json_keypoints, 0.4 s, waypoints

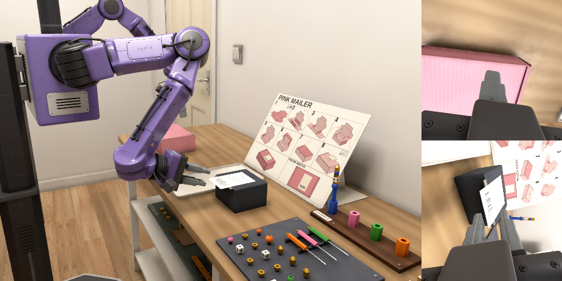R 324 -430 104, 93 -8 -37, 37 -4 93, 25. L 560 124 142, 12 -18 -98, -12 -98 17, 0. Base. Camera -116 -1159 474, 51 80 -30, 84 -54 0
{"right": {"points": [212.5, -420.6, 148.6, 315.3, -429.5, 83.4, 331.8, -431.2, 125.1]}, "left": {"points": [545.4, 145.2, 259.4, 558.5, 113.8, 143.8, 560.9, 133.4, 140.5]}, "base": [0.0, 0.0, 0.000]}

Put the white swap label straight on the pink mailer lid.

{"right": {"points": [229.8, -421.9, 106.5, 342.9, -434.6, 62.4, 351.1, -435.5, 106.6]}, "left": {"points": [544.5, 145.0, 259.7, 557.8, 113.6, 144.2, 560.2, 133.2, 140.9]}, "base": [0.1, 0.0, 0.000]}
